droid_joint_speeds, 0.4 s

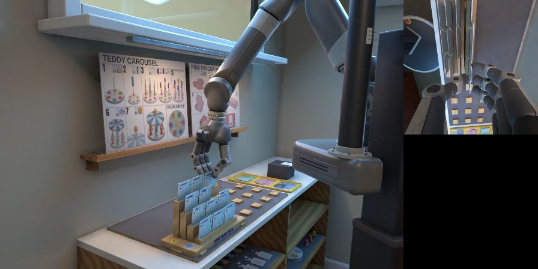R joints -29 25 18 124 -25 33 13, 387 326 192, 7 6 -100, 78 62 9, 8, tips 0 -17 176, 30 15 178, 0 15 178, -30 15 179. Torso joints 802. Base. Camera -671 697 478, 94 -30 -14, -30 -95 3

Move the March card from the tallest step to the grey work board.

[-0.04, -0.03, -0.03, 0.06, -0.02, -0.15, 0.09, 1.00, 0.000, 0.013, 0.000, 0.000, -0.012, 0.000, 0.000, -0.010, 0.000, 0.000, -0.017, -0.001, 0.000, 0.000, 0.000, 0.000]
